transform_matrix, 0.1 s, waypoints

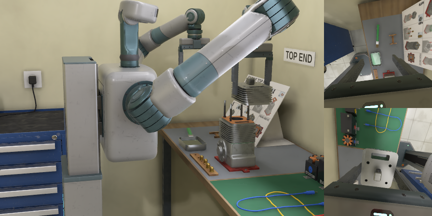R 481 -30 1168, 0 0 -100, -100 2 0, 108. L 421 434 1164, 0 0 -100, 100 -2 0, 108. Base. Camera -190 -1445 1428, 23 95 -21, 97 -24 0
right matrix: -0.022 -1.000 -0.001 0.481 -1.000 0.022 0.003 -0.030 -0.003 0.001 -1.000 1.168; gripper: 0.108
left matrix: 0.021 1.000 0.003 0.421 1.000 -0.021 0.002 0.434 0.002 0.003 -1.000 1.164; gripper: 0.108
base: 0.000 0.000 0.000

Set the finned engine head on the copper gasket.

right matrix: -0.007 -1.000 0.001 0.484 -1.000 0.007 0.005 0.021 -0.005 -0.001 -1.000 1.168; gripper: 0.098
left matrix: 0.013 1.000 0.001 0.421 1.000 -0.013 0.002 0.434 0.002 0.001 -1.000 1.165
base: 0.001 0.000 0.000
